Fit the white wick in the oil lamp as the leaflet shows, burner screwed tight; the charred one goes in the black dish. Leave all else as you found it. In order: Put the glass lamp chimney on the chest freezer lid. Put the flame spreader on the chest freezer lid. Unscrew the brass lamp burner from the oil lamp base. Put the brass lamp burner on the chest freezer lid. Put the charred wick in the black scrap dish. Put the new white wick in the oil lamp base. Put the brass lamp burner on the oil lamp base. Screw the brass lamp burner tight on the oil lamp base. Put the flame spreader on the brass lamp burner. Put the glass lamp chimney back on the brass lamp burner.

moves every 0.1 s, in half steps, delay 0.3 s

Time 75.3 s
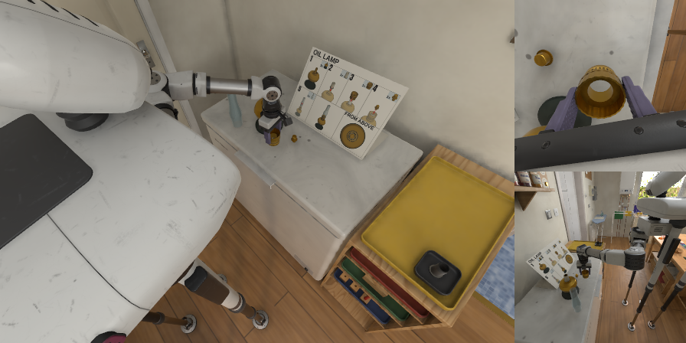C555 R500686416500600500440500420059e413608401

R497390537500482500500
R494400556500482500500e510470492
R491414576500482500500e516502508
R491440594498482499500e524516518
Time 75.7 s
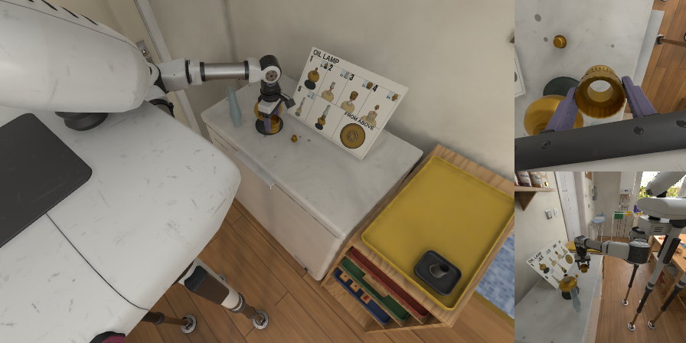C555 R500667419500600500452500412059e412599398

R490464606500482500500e533510519
R489490612502480501500
R487508607502482501500
R491530576502488501500
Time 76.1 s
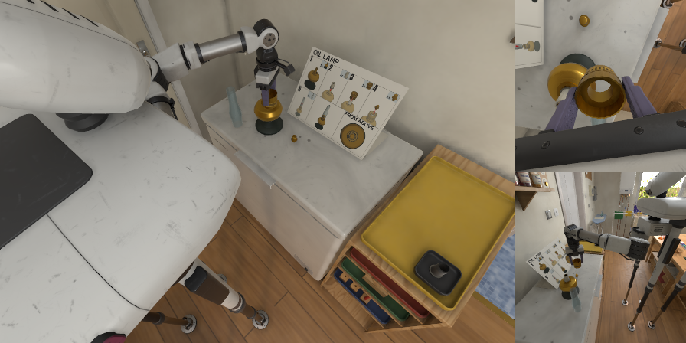C555 R499650434501600499464500407059e415597398

R495544537
R500536512
R499518502
hold
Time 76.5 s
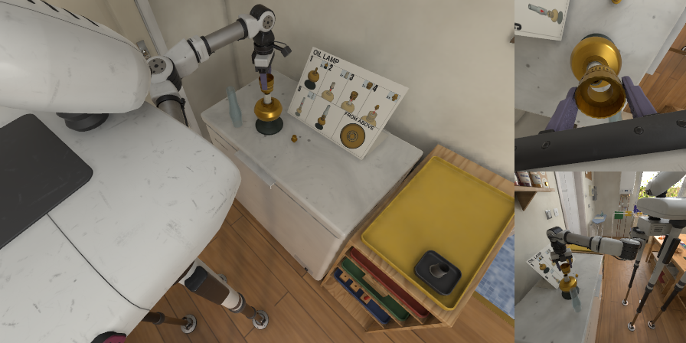C555 R497650454500600499476499403059e423600403

R500502500
hold
hold
hold
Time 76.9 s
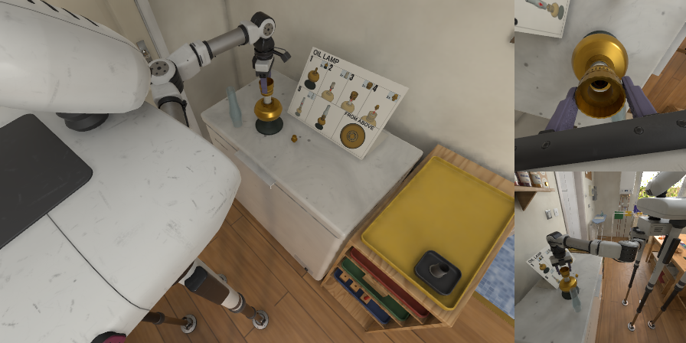C555 R497655456500600500476500403059e423602403

R501500503
R501504503
R502506501
R500508500
R500506500
hold
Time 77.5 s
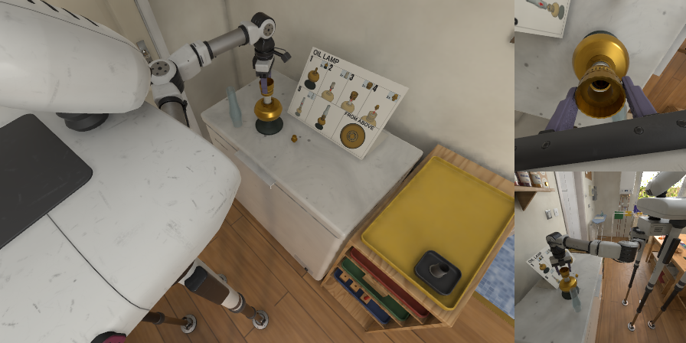C555 R497656456500600500476500403059e423602403

R500502500
R500504500
hold
R500504500
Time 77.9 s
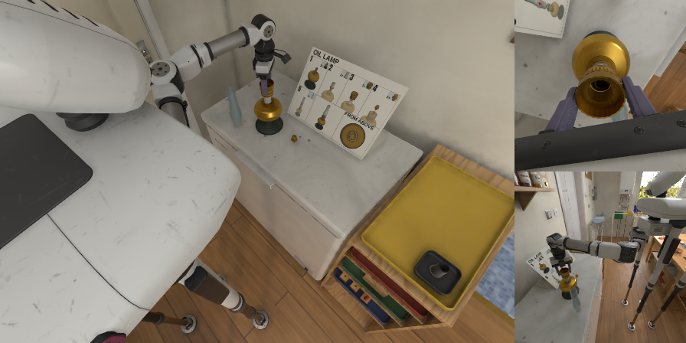C555 R497657456500600500476500403059e423603404

R498508499
R498510499
R500512500
R500512500
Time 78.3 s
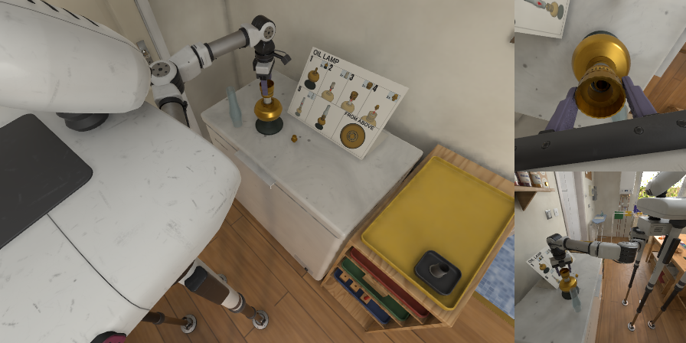C555 R497658456500600500476500403059e423603404

R500512500
R500510500
R500510500
R500512500
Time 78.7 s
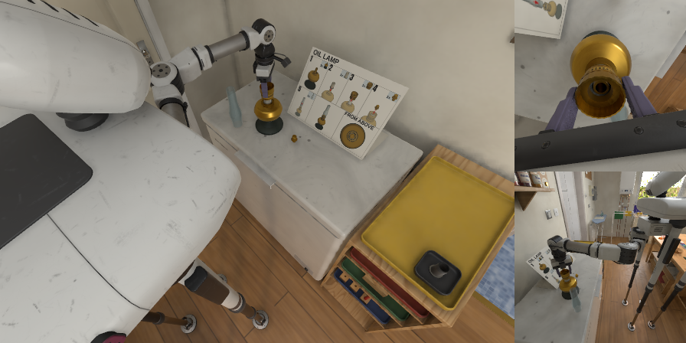C555 R497661456500600500476500403059e423604404

R500512500
R500510500
R500510500
R498512499
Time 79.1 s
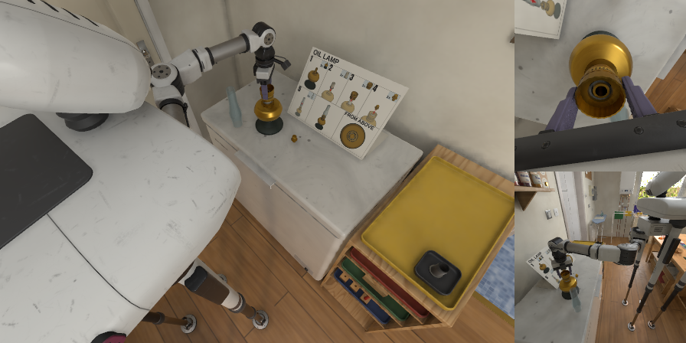C555 R497663456500600500476500403059e422605404

R498512499
R498510499
R500506500
hold
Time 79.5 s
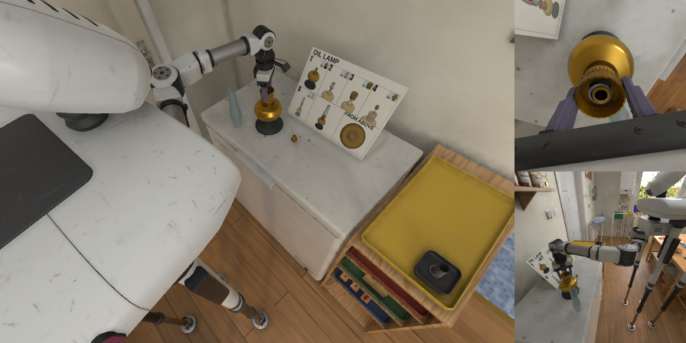C555 R497666456500600500476500403059e422607404

R500498500
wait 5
R500500500
R500502500500508500500
R500502500500544500500
R500502500500582500500
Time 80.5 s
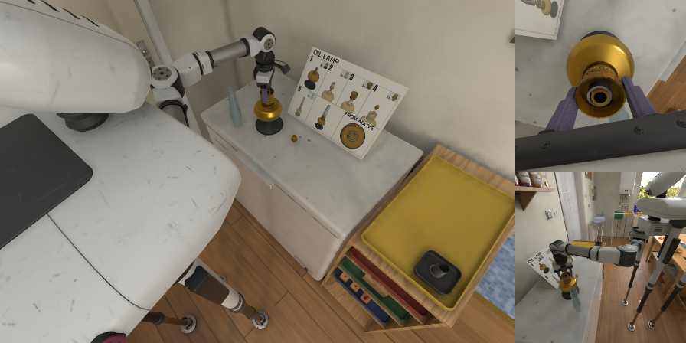C555 R497667456500600500476500403059e422607404

R500502500500602500500
R500502500500606500500
R500502500500608500500
R500504500500608500500
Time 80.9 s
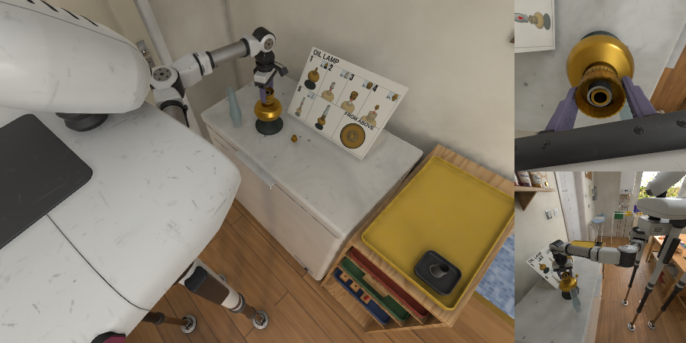C555 R497667456500600500449500414059e422608404

R500504500498608499500
R502504501498608499500
R502504501500608500500
R502504501500608500500
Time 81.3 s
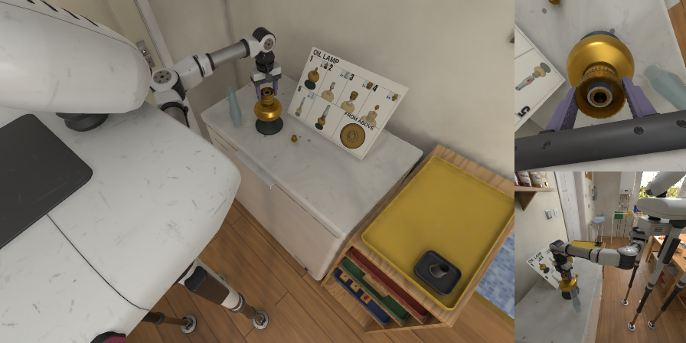C555 R497667456500600500403500474059e421611405

R502504501500608500500
R502504501500608500500
R502504501500608500500
R502504501500608500500
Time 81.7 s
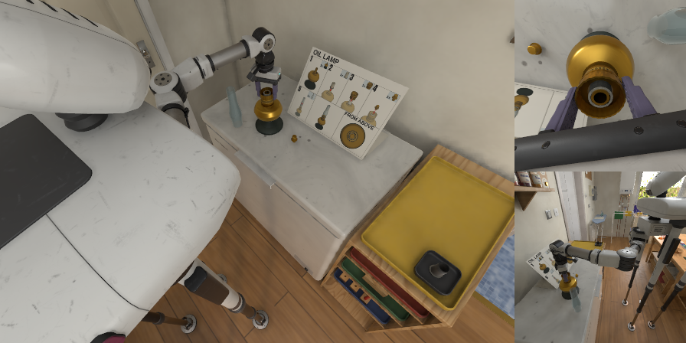C555 R496667456500600500413500549059e421613405

R502504501500608500500
R503504499500608500500
R503504499500608500500
R503504499500610500500
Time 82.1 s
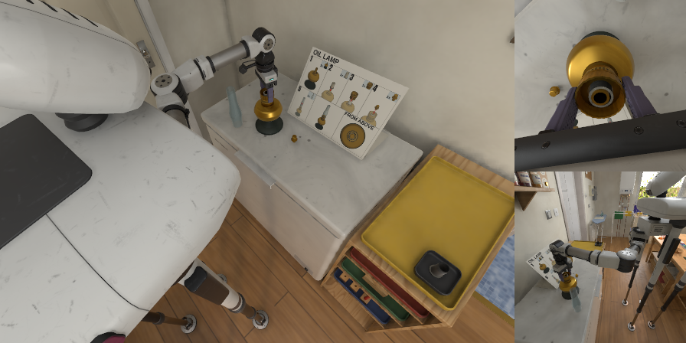C555 R496667456500600500471500596059e421614405

R503504499500610500500
R501504498500608500500
R501504498500608500500
R501506498500600500514
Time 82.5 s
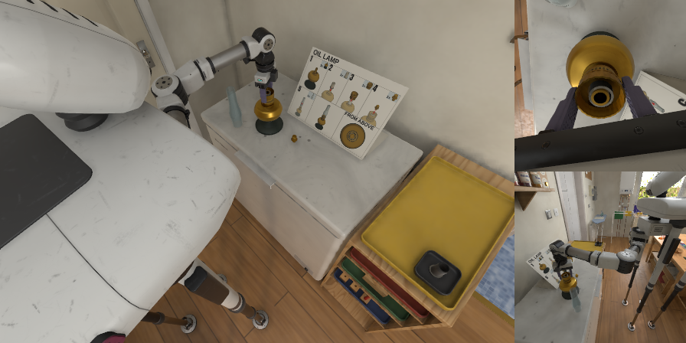C555 R496667456500600500547500588059e421616406

R501506498500566500511
hold
hold
hold
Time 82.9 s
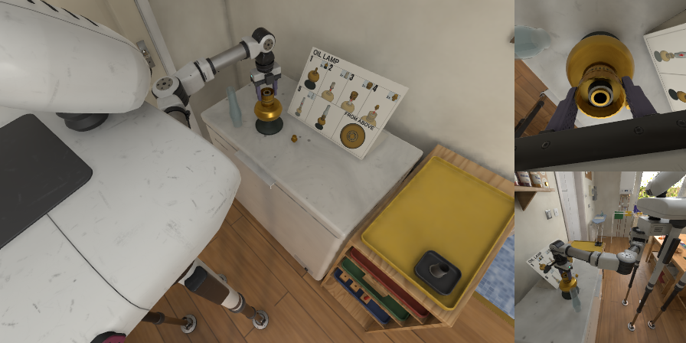C555 R496667456501600501595499532059e421617406

hold
R500498500500492500500
R500498500499458502500e503504502
R500500500499418502500
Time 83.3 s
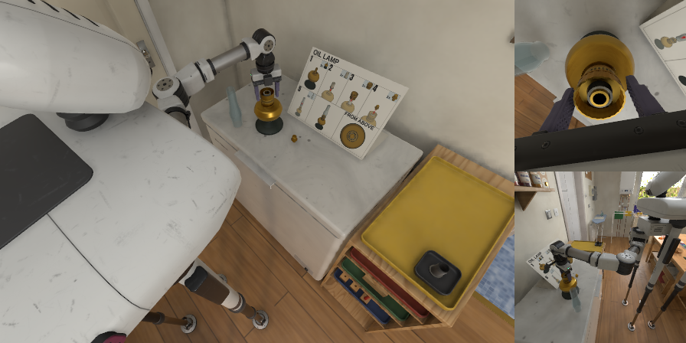C555 R497668456501600500598499521070e421618406

R502500501500396500500
R500500500500392500500
R500498500500392500500
R500500500500392500500
